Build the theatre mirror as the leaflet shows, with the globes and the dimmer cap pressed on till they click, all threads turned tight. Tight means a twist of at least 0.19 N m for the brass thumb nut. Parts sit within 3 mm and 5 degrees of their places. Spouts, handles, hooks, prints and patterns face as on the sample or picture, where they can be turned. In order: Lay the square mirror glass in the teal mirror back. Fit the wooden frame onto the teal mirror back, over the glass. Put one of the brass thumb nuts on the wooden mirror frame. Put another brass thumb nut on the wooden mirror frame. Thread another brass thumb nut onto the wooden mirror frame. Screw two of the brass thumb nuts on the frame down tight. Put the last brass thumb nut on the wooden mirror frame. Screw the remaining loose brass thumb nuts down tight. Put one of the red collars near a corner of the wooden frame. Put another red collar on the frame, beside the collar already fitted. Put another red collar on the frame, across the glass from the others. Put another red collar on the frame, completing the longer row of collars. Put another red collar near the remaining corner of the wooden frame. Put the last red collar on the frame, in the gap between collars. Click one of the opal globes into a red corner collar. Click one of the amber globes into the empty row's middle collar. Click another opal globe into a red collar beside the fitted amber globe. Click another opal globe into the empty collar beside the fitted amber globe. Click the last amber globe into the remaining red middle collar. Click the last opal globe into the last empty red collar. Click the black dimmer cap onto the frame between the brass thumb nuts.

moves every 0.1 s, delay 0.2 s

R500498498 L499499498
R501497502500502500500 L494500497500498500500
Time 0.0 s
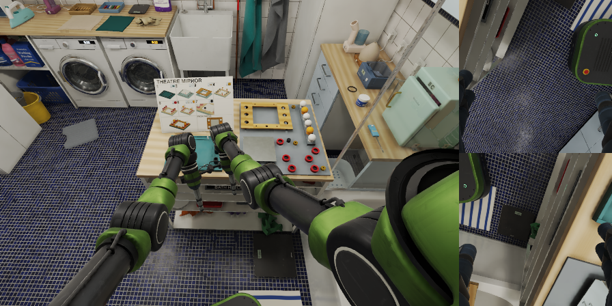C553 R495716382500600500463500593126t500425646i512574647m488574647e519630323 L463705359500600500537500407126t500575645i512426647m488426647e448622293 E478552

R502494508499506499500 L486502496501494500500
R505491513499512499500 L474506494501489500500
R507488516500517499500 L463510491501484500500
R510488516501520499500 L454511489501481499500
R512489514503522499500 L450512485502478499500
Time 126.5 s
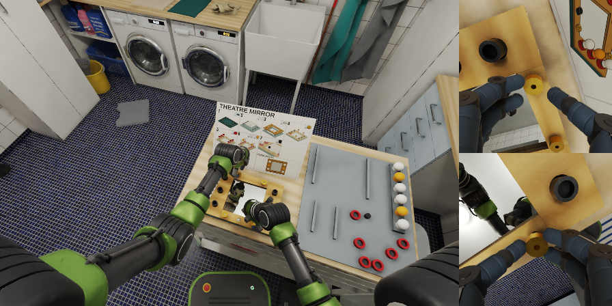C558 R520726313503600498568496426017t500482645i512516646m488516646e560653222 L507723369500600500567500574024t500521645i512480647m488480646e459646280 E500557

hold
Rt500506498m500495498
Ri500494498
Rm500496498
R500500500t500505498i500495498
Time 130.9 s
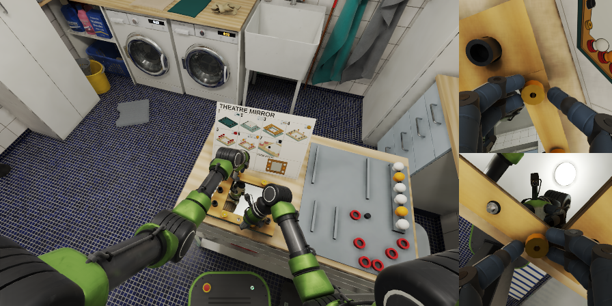C558 R520729313500600501581499559024t500479645i512520646m488519646e553655240 L508729369500600500567500574024t500521645i512480647m488480646e460645282 E500557

hold
R500500499
hold
hold
R506499495 L493500504
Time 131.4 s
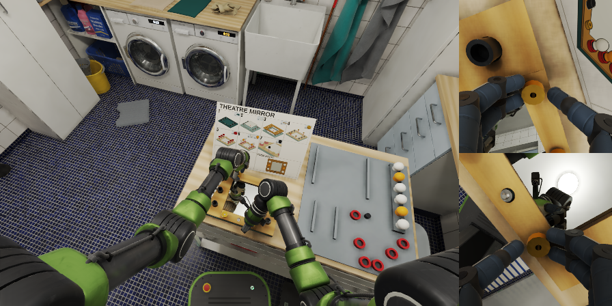C558 R520729312500600500572500569025t500479645i512520646m488520646e552655242 L508729369500600500567500574024t500521645i512480647m488480646e460645282 E500557

R514499488 L484500510
R514499495 L485499503
R506500510 L494499488
R493499523 L507499475
R482499526 L518500473
R478499520 L522501481
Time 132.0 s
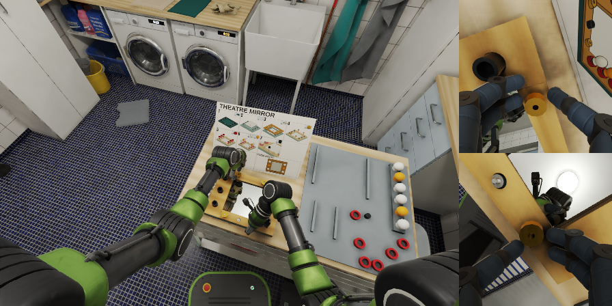C558 R523729312500600500572500569026t500478646i512520646m488520646e552655242 L504729369500600500567500574025t500522645i512480647m488479646e458647280 E500557

R480499508t500507499 L519501492t500493499
R489500490t500505499 L510500509t500494499
R498500475t500501500 L500499523t500498500
R509499468 L489499528t500501500
R517499469 L480498528
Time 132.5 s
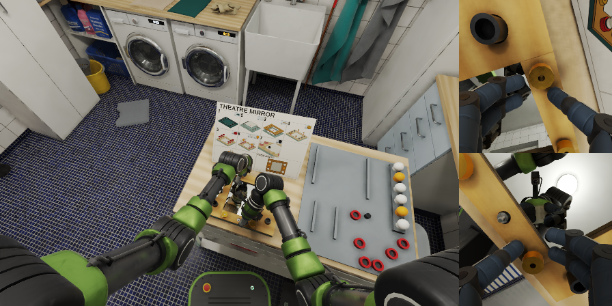C558 R517729316500600500572500569024t500479645i512520646m488520646e552655245 L511729365500600500567500574024t500520645i512480647m488479646e461646280 E500557

R520500478m500495499 L478498518t500501500
R519501490 L479498507
R511501508i500492499 L489499490m500508499
R502500524i500493499 L498499475m500507499
R491499530i500498500 L510499469m500503500
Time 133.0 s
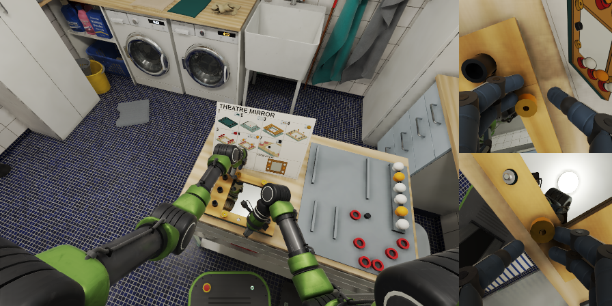C558 R523729308500600500572500569026t500479646i512523647m488521646e553655238 L504729373500600500567500574026t500522645i512479647m488477647e459644285 E500557

R482499528 L519500471m500499500
R478499520i500501500 L523501480m500499500
R481499507t500507498i500501500 L519501492t500493499
R489499489 L510500509t500494499
R498499474t500501500 L500499523t500498500
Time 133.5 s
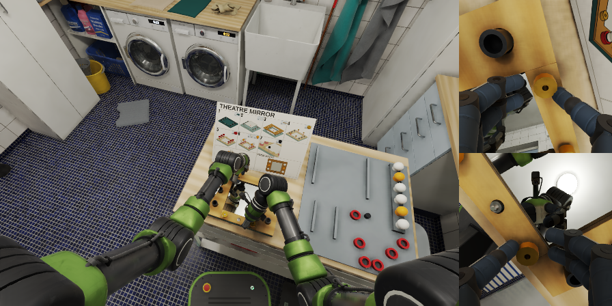C558 R519729318500600500572500569026t500477646i512520647m488520646e551655248 L509729364500600500567500574027t500524646i512480647m488480647e460647278 E500557

R508500468 L489499529t500501500
R517500469m500499500 L480498528
R520500478 L478498518t500501500
R519501490m500496499 L479498507i500504499
R511501508i500492498m500499500 L488499490i500501500m500508499
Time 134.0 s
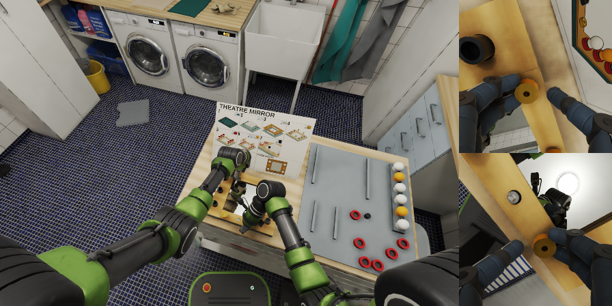C558 R520729310500600501572499569029t500479646i512527648m488522647e553655239 L507729372500600499567501574029t500522646i512478647m488473648e461643286 E500557

R502500524i500493498 L498499475m500507498
R491499530i500498500 L510500469m500503499
R482499528 L520500471m500500499
R479499520 L523501480m500499501
R481499507t500506498i500501500 L519501492t500494499
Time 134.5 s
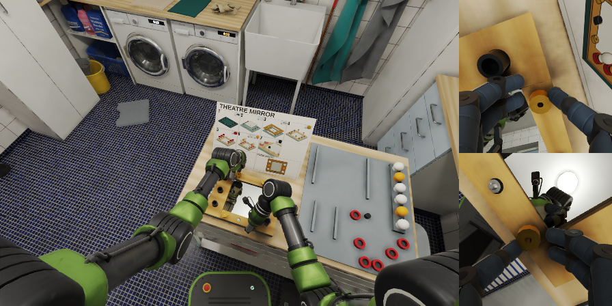C558 R522729314500600499572500569029t500474647i512520646m488521647e552655245 L505729367500600501567499574029t500526647i512480647m488481646e459647278 E500557

R489499489t500504499 L510500509t500495499
R498500474t500501500 L500499523t500499500
R508500468 L489498529
R517500469 L480498528
R514500484m500495499 L484498514
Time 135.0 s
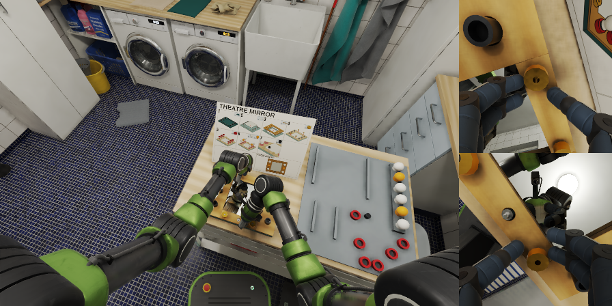C558 R517729315500600500572500569025t500479645i512521647m488521647e552655245 L511729366500600499567500574025t500521646i512478647m488480647e461646281 E500557

R505501502i500495499m500495499 L494498496i500504499m500504499
R497500513i500491499m500498500 L502499486m500508498
Ri500491498 Li500501500m500508498
Ri500493498 L502499493m500507498
Ri500498499m500501500 Lm500504499
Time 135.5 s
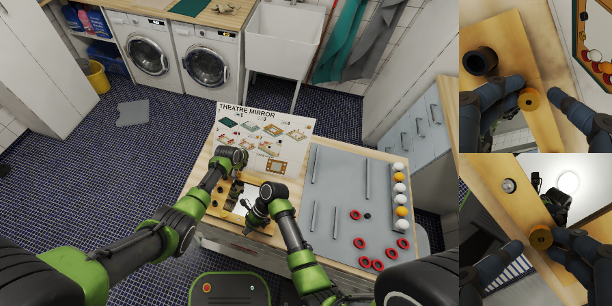C558 R520729312500600500572500569026t500479646i512522647m488520647e552655242 L507729370500600500567500574025t500521646i512480647m488477647e460645282 E500557

Ri500501501 Lm500499500
Ri500502501
hold
R506500494i500501500 L494500504
R514500488 L485500510
R514500494 L486499503i500499500
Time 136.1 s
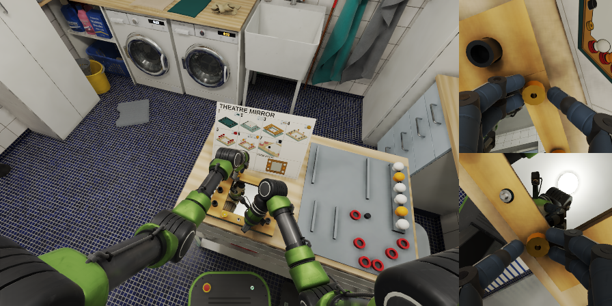C558 R520729313500600500572500569025t500479646i512520647m488521647e552655242 L507729369500600500567500574024t500521646i512480647m488480646e460645282 E500557

R506500510 L494499487
R493500523 L508499475
R483500526 L518500473
R479499519t500503499 L522501481t500497499
R481499508t500506498 L519501493t500494498
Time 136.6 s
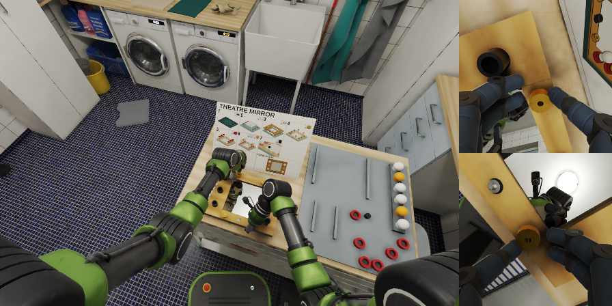C558 R522729314500600499572500569030t500474647i512520647m488521647e552655245 L506729367500600500567499575030t500526647i512479647m488479647e459647279 E500557

R488499490t500506499 L510500509t500494498
R498500475t500501500 L500499523t500499500
R508500468 L489499528
R517500469 L480498527i500502499
R520500478m500495499 L477499518
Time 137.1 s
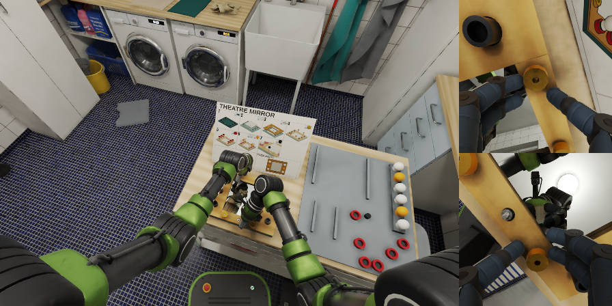C558 R517729314500600500572500569026t500479645i512520647m488523648e552655243 L510730367500600499567501574026t500521645i512476647m488479647e461645283 E500557

R519501490m500495499 L479498507i500505499
R511500508i500492498m500498499 L488499490i500501500m500508499
R502499524i500493498 L498499475m500507498
R491499530i500498500 L510500469m500503499
R482499528m500501500 L520500471m500501500
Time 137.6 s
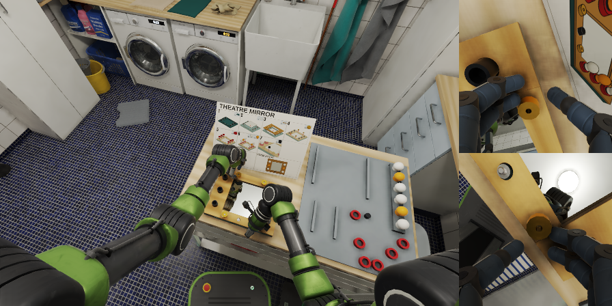C558 R524729310500600500572500569025t500479646i512521647m488520647e553655240 L504729371500600500567500574025t500522646i512480646m488479647e459645282 E500557

R478499520i500501500 L523501480m500499500
R481499508t500506498i500501500 L519501492t500494498
R489500490t500505499 L510500509t500495498m500499500
R498500474t500501499 L500499523t500499499
R508500468 L489498529
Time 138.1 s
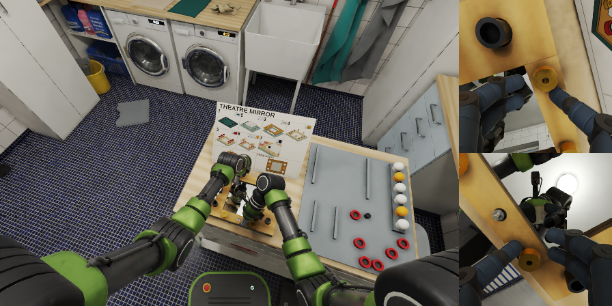C558 R517729318500600500572500569025t500478645i512520647m488520646e551655247 L510730364500600500567500574025t500522645i512480647m488480646e460647279 E500557

R517499469t500499500 L480498528t500501501
R520500478 L477499518i500506499
R520501490 L479499507
R511501508i500492498 L488499490i500501500m500508499
R502500524i500493498 L498499475m500507499
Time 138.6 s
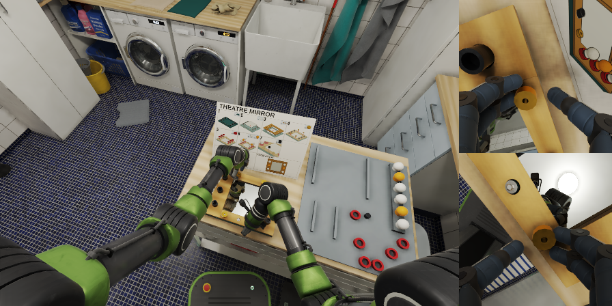C558 R522729309500600500572500569029t500478645i512527648m488521646e553655238 L505729373500600499567500574028t500522646i512479647m488473647e460643286 E500557

R491499530i500498499 L510499469m500503500
R482499528 L519500470m500501500
R479499519t500503500i500501501 L523501480m500499500
R481499507t500507499 L519501492t500493498
R489500489 L510500510t500494498
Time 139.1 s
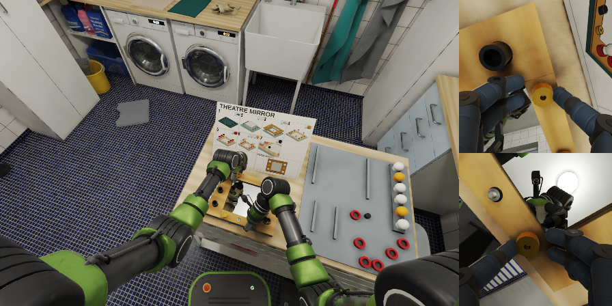C558 R521729317500600500572500569030t500473646i512520646m488520646e551655247 L508729365500600500567500574029t500527647i512480647m488481647e459648278 E500557

R498500475t500501500 L500499523t500498500
R508500468 L489499529
R517499469 L480498528t500501500
R520500478 L478499518t500501500i500506499
R520501490 L479499507
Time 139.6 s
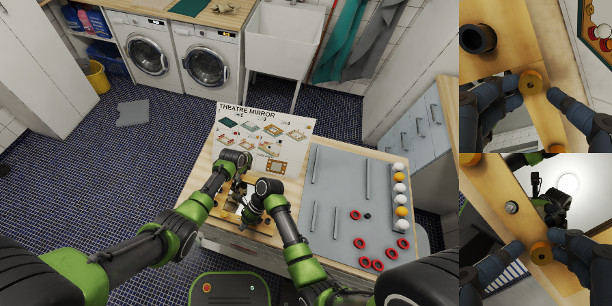C558 R518729312500600501572500569028t500479646i512522647m488525647e553655241 L509730370500600499567501575027t500521646i512475648m488478647e461644285 E500557

R511501508i500492498 L488499490i500502499m500508498
R502500524i500493498 L498499475m500508498
R491499530i500498499 L510499469i500499500m500503500
R482499528m500502501 L519500470m500500501
R479499520i500501500 L523501480
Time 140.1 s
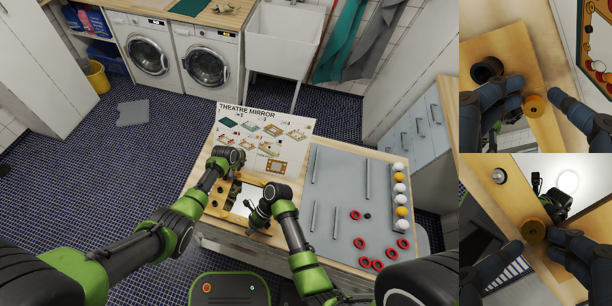C558 R523729312500600500572500569024t500478646i512519646m488519646e552655242 L504729369500600500567500574024t500522645i512481646m488481646e458647280 E500557

R481499508t500506498 L519501492t500493498m500499500
R489500490t500505498 L510500510t500494499
R498500474t500501500 L500499523t500498500
R508500468 L489499529t500501500
R517499469 L480499527t500501500
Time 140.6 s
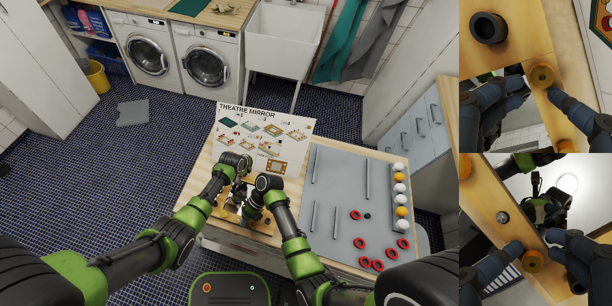C558 R517729316500600500572500569025t500479645i512520646m488521647e552655245 L511730365500600500567500574024t500520645i512479647m488480647e461646281 E500557

R520500479 L477499518t500501500i500506499
R519501490m500496499 L479499507i500505499
R511501508i500492499 L488499490i500502499m500508498
R502500524i500493499m500499500 L498499475m500507498
R491499530i500498500 L510499469i500499500m500502499
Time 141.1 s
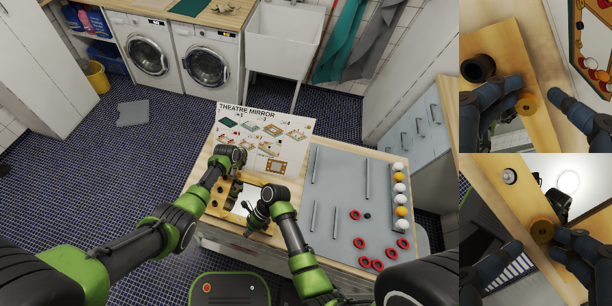C558 R522729308500600500572500569028t500478646i512525647m488521647e553655238 L505730373500600499567500574027t500521645i512479647m488475648e460643286 E500557

R482499528m500503500 L519500470m500500501
R479499519t500503499i500501500m500502500 L523501480m500499501
R481499509t500508498i500501500 L519501492t500493499
R488499494t500512497 L510500510
R497499481t500513497 L500500525t500498500
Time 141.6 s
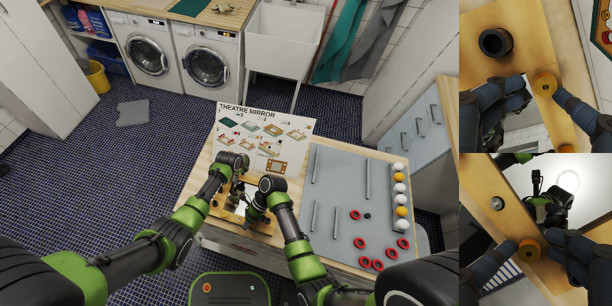C558 R519730317500600499572501570034t500469647i512520647m488520647e551655248 L509729364500600500567500574027t500524646i512480646m488480647e460647278 E500557

R508499473t500512497 L489500530t500501500
R517499470t500504499 L480499528t500501500
R520500477t500498501m500495499 L478499517i500506500
R519500489t500496501 L479499506i500505500m500505499
R511501507i500493499 L488500490i500502500m500509498
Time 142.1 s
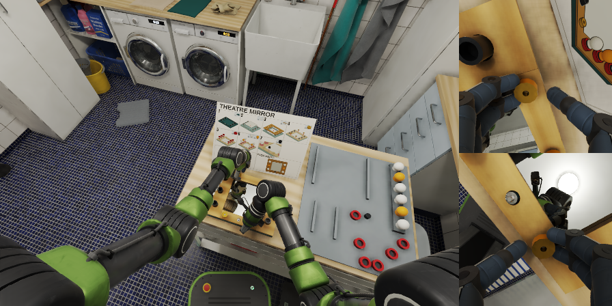C558 R520729310500600501572500569025t500482644i512525648m488522647e553655239 L508730372500600499567501575029t500522646i512477647m488473648e461643286 E500557

R502500524i500494499 L498500475m500508498
R491499530i500498499 L510500469m500503500
R482499528m500503501 L519500470i500498500m500499500
R479499519i500501500 L522500480
R481500507t500507499 L519501492t500493498i500499500
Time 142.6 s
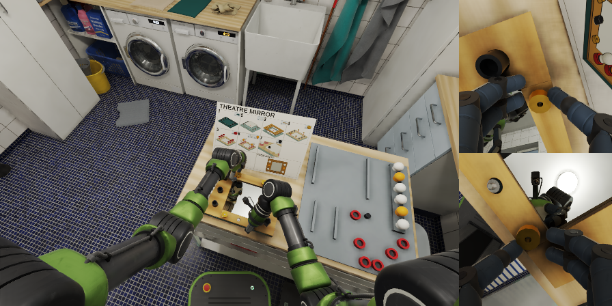C558 R522730314500600499572500569029t500474646i512519646m488519646e552655245 L506729367500600501567499574028t500526647i512481647m488481646e459647279 E500557

R489500489t500505499 L510500509
R498500474t500501500 L500499523
R508499468 L489498529
R517499469 L480498528t500501500
R514500484m500495498 L484498515t500500501i500508498m500501500
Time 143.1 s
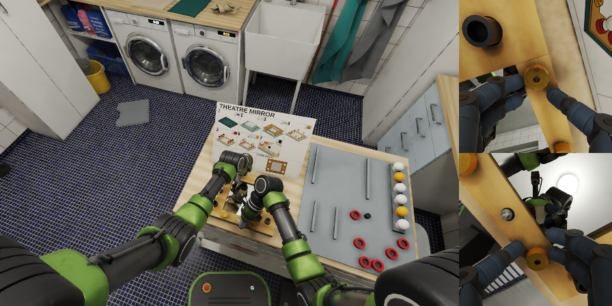C558 R517729314500600500572500569026t500479645i512520646m488524648e552655243 L510730367500600499567501574026t500520645i512473648m488479646e461645283 E500557

R505501503i500494499 L490498502t500495499i500513497m500504499
R495500516m500499500 L499499491t500489496i500517495m500509497
L502499490t500502500i500508498m500499500
R497499506 Li500506499
Lt500507503i500501501m500495502
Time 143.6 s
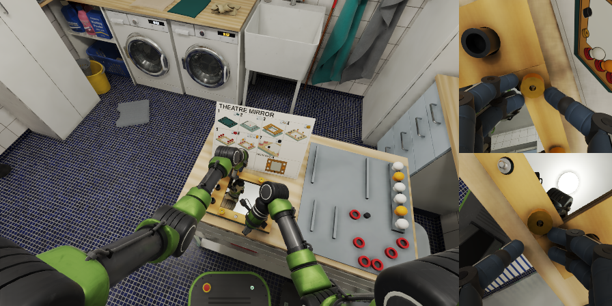C558 R520730311500600500572500569025t500479646i512521647m488520646e552655241 L507730371500600499566500575020t500516644i512475647m488483645e460644284 E500557

Lt500503501
L500498498i500500501
Ri500499499
Li500499500
hold
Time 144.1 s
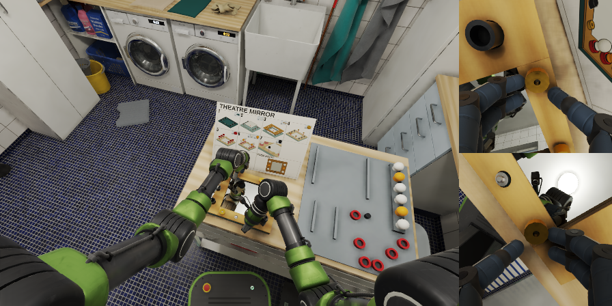C558 R520729313500600500572500569025t500479646i512521647m488521647e552655243 L508730369500600500567500574025t500522646i512480647m488480647e460645282 E500557

hold
Ri500499500
hold
hold
hold
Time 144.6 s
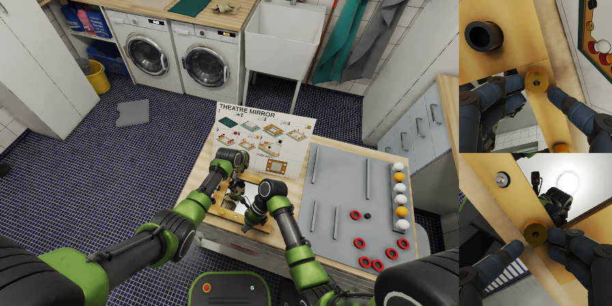C558 R520729313500600500572500569025t500479646i512521646m488521647e552655242 L508730369500600500567500574025t500522645i512479647m488480647e460645282 E500557

hold
hold
hold
R498500501t500498500i500501500m500501500 L498499501t500502500i500498500m500498500
R495500503t500497500i500503500m500503500 L497500503t500503500i500497500m500497500
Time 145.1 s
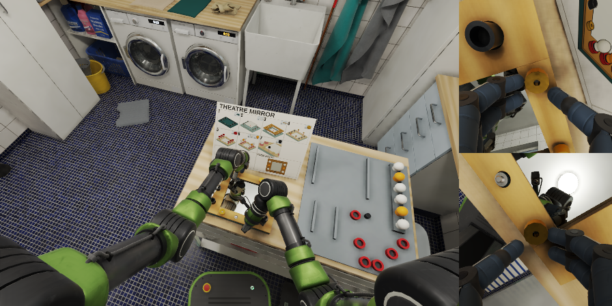C558 R520729313500600500572500569025t500479646i512520646m488521647e552655242 L508730369500600500567500574025t500522645i512479647m488480647e460645282 E500557

R492500506t500497500 L494500507
R491499508 L493500508
R492499506 L493500507
L496499503
hold
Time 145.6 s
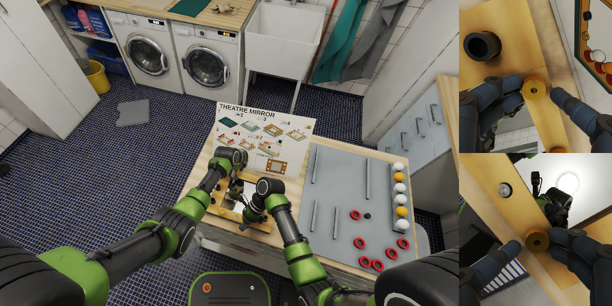C558 R518730315500600500572500569031t500476646i512523646m488523647e552655245 L506730371500600500567500574031t500525645i512477647m488477647e460644284 E500557

hold
hold
hold
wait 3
R500499500500501500500t500509500i500492500m500491500 L500499499500502500500t500492500i500509500m500509500
R500499500500502500500t500504499i500497499m500496499 L500499499500503500500t500496499i500503499m500503499
